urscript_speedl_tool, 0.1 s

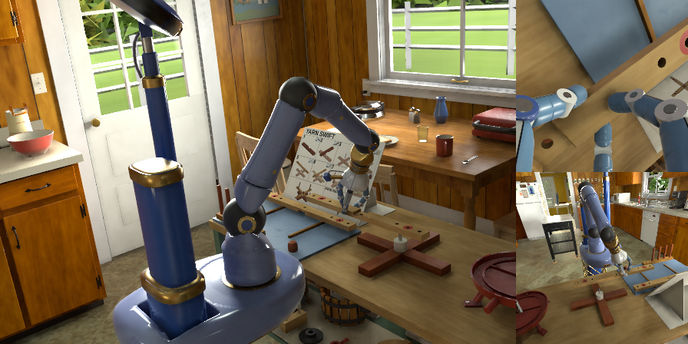R 211 684 1641, -23 92 33, 41 -22 88, 29, tips 0 -25 147, 12 8 143, -23 15 147. Base. Camera 1617, -3 31 95, 99 11 0

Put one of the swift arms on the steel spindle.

speedl(in_tool([-0.202, -0.039, -0.101, 0.03, -0.01, -0.04]), a=5)
rq_move(232)
set_thumb([0.000, 0.000, 0.000])
set_index([0.000, 0.000, 0.000])
set_middle([0.000, 0.000, 0.000])
set_base([0.000, 0.000, 0.00])
